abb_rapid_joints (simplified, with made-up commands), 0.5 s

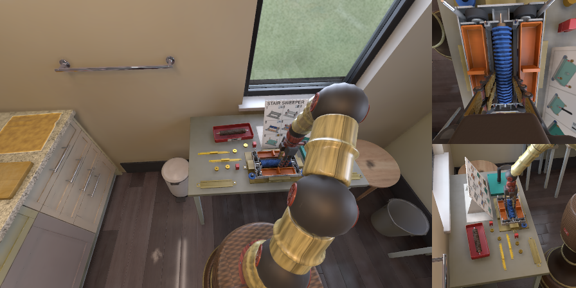R joints 37 24 38 86 0 31 -115, 480 -342 56, 0 0 -100, 98 -21 0, 43. Torso joints 267. Base. Camera 49 167 951, 58 -16 -80, -27 -96 0
MoveAbsJ [37.3,24.4,38.1,86.2,-0.1,31.0,-115.1], v10, fine, tool0;
g_MoveTo 42.6;
Set_torso [267.1];
Set_base [0.0,0.0,0.0];

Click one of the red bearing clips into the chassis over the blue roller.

MoveAbsJ [37.3,22.8,37.5,87.0,0.0,32.5,-115.1], v20, fine, tool0;
g_MoveTo 33.6;
